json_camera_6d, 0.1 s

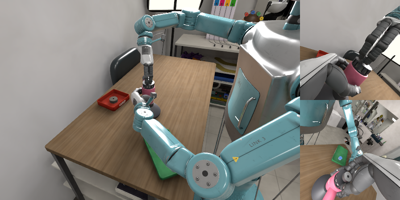R -8 -98 719, 0 80 59, 2 59 -80, 42, tips 15 18 125, 24 75 126, 6 75 125. L -8 -34 767, 53 -30 79, 84 32 -43, 52, tips 15 -12 124, 21 -79 126, 4 -79 126. Base. Camera 541, 0 -81 -59
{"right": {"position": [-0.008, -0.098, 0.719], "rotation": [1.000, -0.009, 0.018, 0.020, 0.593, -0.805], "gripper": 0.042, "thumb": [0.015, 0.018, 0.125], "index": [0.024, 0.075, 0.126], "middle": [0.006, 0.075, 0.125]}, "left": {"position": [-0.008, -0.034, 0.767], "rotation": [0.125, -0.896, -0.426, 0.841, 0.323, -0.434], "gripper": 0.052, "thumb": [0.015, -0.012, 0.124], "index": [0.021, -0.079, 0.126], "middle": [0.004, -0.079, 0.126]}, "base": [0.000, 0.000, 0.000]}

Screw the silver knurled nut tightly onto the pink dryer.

{"right": {"position": [-0.007, -0.096, 0.719], "rotation": [0.863, -0.296, 0.409, 0.505, 0.518, -0.690], "gripper": 0.042, "thumb": [0.015, 0.017, 0.125], "index": [0.024, 0.076, 0.126], "middle": [0.006, 0.076, 0.125]}, "left": {"position": [-0.008, -0.034, 0.767], "rotation": [0.125, -0.896, -0.427, 0.841, 0.324, -0.434], "gripper": 0.037, "thumb": [0.017, -0.049, 0.114], "index": [0.020, -0.054, 0.120], "middle": [0.004, -0.065, 0.122]}, "base": [0.000, 0.000, 0.000]}
